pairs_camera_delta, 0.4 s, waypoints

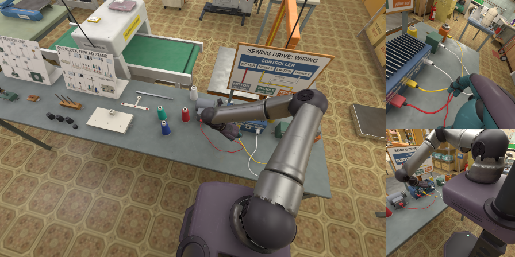R 195 25 910, 5 32 95, 96 24 -13, 66, tips 15 7 124, 24 88 126, 6 87 125, -10 40 66, -22 39 59. Base. Camera 952, 0 -50 -86

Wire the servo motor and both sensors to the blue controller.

position x=-20 y=+48 z=-82 rotation rx=-0.4 ry=+0.1 rz=+0.1 grip=+2 thumb thumb_x=+0 thumb_y=-1 thumb_z=+0 index index_x=+0 index_y=+1 index_z=+0 middle middle_x=+0 middle_y=+1 middle_z=+0 ring ring_x=+0 ring_y=+0 ring_z=+0 little little_x=+0 little_y=+0 little_z=+0 | base forward=+0 left=+0 turn_left=+0.0
